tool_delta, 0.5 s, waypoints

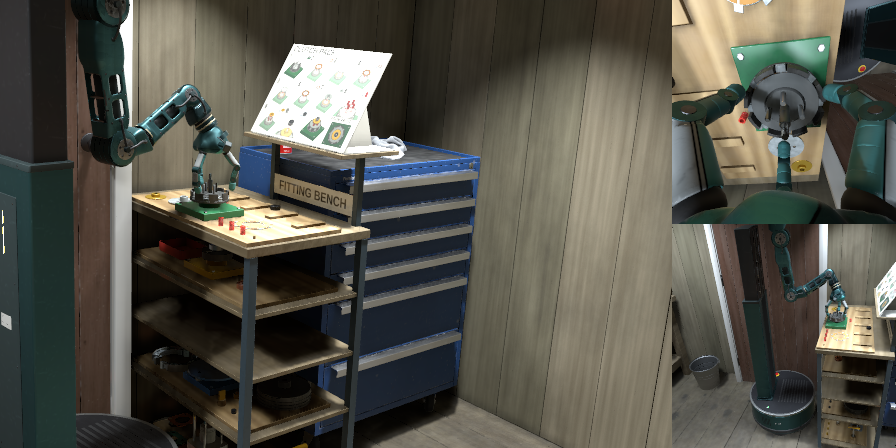R -317 461 2246, 0 100 0, -100 0 -10, 100, tips 0 -58 152, 50 29 152, -50 29 152. Base. Camera 1395, 1 24 97, 100 -6 0

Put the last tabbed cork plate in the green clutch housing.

R500500488500500500501t500500500i500500500m500500500 B500500500
